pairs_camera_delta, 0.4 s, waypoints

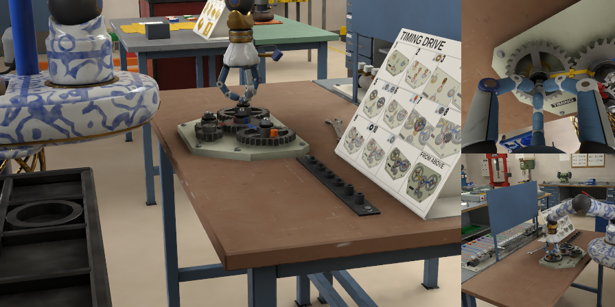R 31 -134 1831, 3 96 29, -67 24 -71, 17, tips 0 -16 132, 14 9 133, -14 8 132. Base. Camera 452, -3 -96 -28

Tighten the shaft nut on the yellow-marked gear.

position x=+0 y=+1 z=+0 rotation rx=-1.8 ry=-46.8 rz=-13.4 grip=+8 thumb thumb_x=+0 thumb_y=-4 thumb_z=+0 index index_x=+3 index_y=+1 index_z=-1 middle middle_x=-4 middle_y=+2 middle_z=+0 | base forward=+0 left=+0 turn_left=+0.0
